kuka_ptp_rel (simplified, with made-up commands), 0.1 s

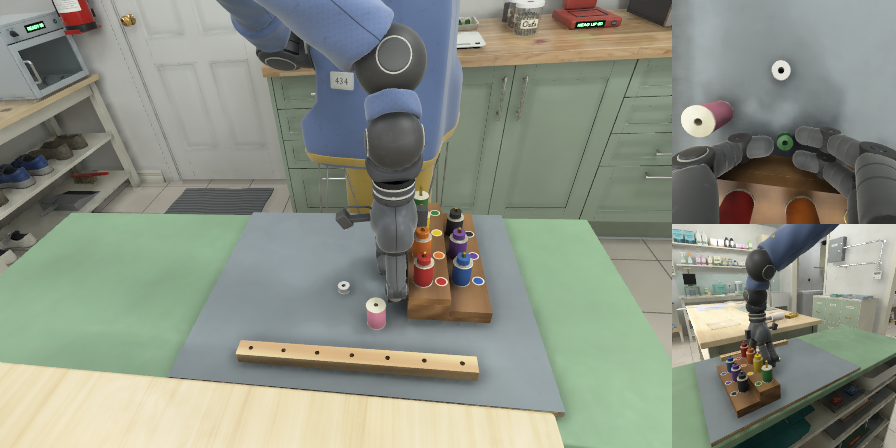R joints 129 -3 -124 107 -46 28 3, 622 175 24, -2 -1 -100, -96 -28 2, 23, tips 0 -24 159, 15 22 160, -15 21 160. Torso joints 483. Camera 1080 272 509, -73 -30 -61, -32 94 -9

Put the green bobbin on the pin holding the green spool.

PTP_REL {A1 -0.19, A2 -0.08, A3 -0.02, A4 0.06, A5 0.02, A6 -0.25, A7 0.10}
GRIP(22.7)
